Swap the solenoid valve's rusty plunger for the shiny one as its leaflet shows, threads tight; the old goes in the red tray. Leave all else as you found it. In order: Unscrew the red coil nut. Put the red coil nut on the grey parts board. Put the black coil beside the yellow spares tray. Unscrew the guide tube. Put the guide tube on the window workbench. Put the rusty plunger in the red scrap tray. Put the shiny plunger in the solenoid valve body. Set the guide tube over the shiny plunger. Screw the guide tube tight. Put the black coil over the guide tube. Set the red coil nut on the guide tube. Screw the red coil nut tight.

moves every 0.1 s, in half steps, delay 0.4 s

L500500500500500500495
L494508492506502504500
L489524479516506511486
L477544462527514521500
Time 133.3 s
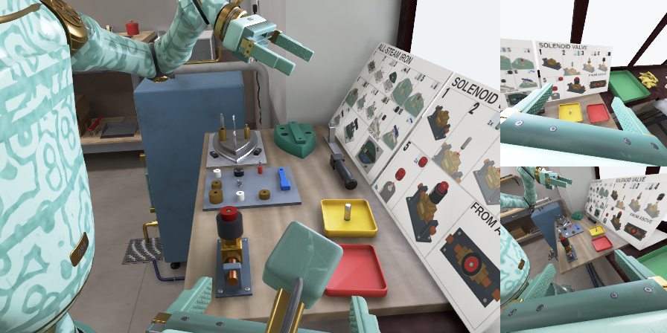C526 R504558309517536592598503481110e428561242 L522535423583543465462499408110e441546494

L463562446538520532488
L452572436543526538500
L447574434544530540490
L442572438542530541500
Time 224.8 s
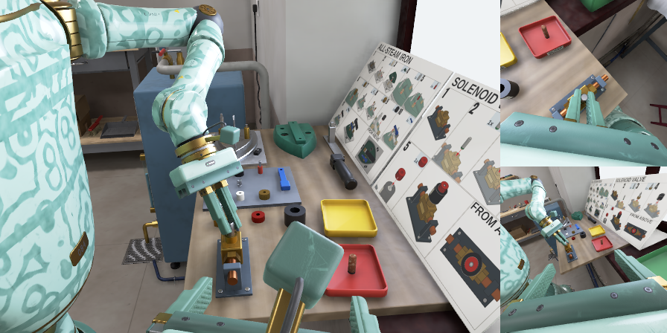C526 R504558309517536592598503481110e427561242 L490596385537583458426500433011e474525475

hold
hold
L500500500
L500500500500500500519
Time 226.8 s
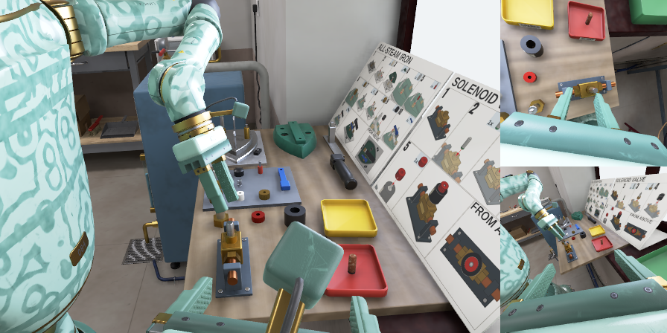C526 R504558309517536592598503481110e427561242 L488589395533591475478481404040e472518478

L486520552498398529503
L486522548499400527500
L486524543502404525500
L489524529502426519500
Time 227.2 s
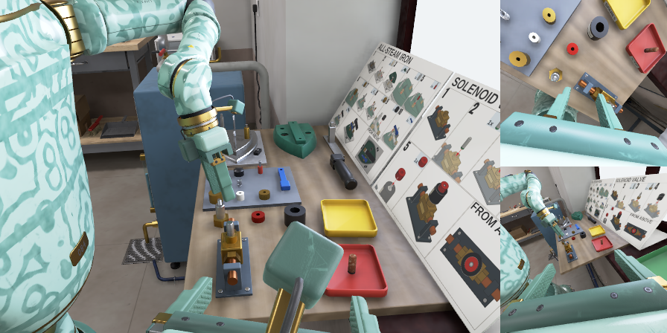C526 R504558309517536592598503481110e427561242 L485591407521597490554480418047e469516481

L493518514501454513500
L496510506501476506500
hold
hold
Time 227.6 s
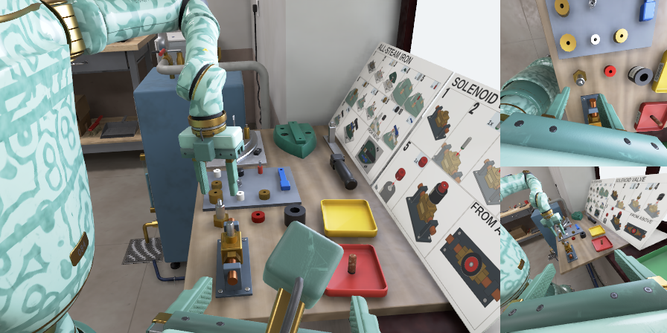C526 R504558309517536592598503481110e427561242 L482596418505600499598495479050e466516484

hold
hold
L500516500
L500536500502502499497
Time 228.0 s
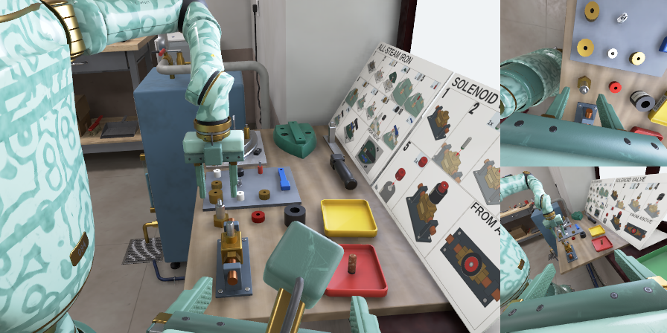C526 R504558309517536592598503481110e428561242 L481599419500600499600500501050e465517485

L500554500
L500562500
L497550499
L498532501
L500516500
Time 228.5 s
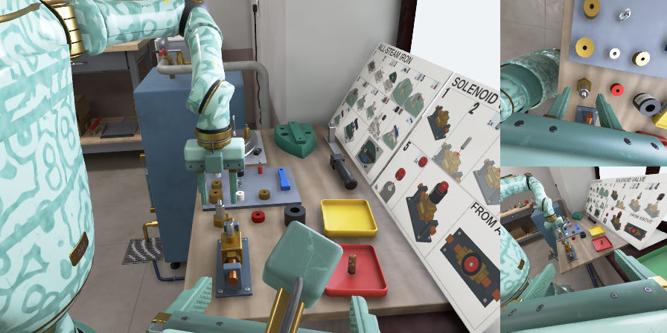C526 R504558309517536592598503481110e427561242 L481604419500600500600500500047e466519484

L500506500
hold
L498500501
L498500501500500500460
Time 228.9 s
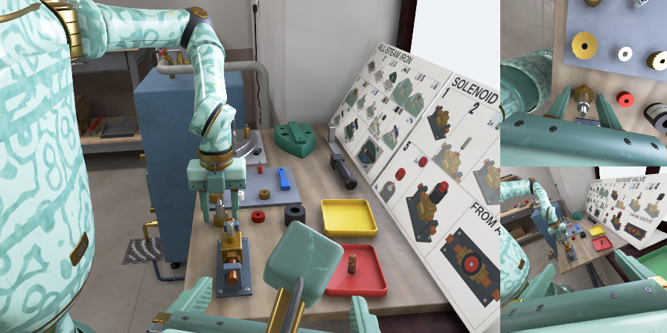C526 R504558309517536592598503481110e428561242 L481614419500600500600500500047e468526482

L498500501500500500460
L500498500500500500460
L499498498500500500490
L499498498500500500490
L500500500500500500490
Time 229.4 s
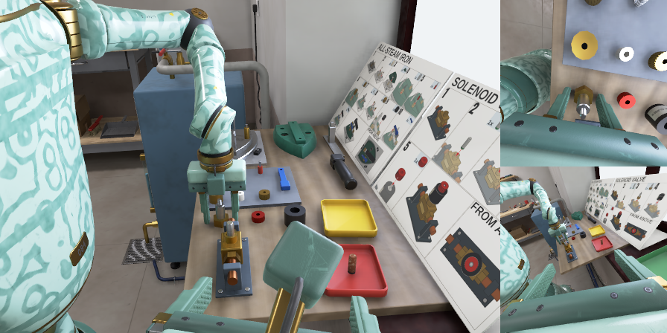C526 R504558309517536592598503481110e428561242 L481615419500600500600500500042e468527482

hold
hold
hold
hold
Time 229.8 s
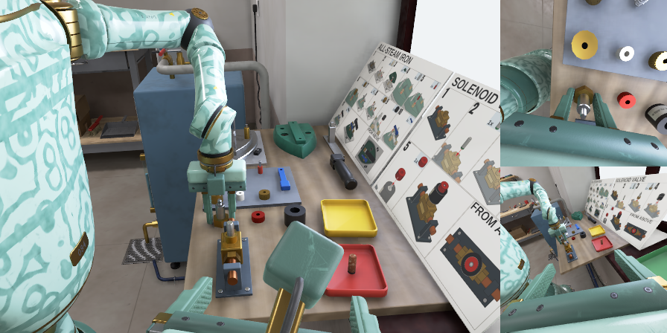C526 R504558309517536592598503481110e428561242 L481615419500600500600500500035e468527482

L498478501500494500500
L499454498500482500500
L504426485500456500500
L506410469500432500500e519436483
L512410447501422502500
L517420429501418502500
L521438412501418502500
